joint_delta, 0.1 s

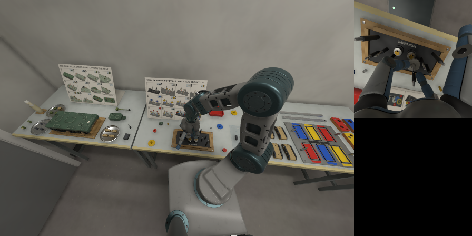R joints 58 -101 14 130 0 36 -10, 367 57 79, 0 0 -100, 62 79 0, 27, tips 0 -23 158, 124 0 138, 0 23 157, -124 0 138. Torso joints 575. Base. Camera 12 158 756, 58 -4 -82, -7 -100 0

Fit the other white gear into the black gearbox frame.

R498502481496500524500500t500499500i499500501m500501500r500500500
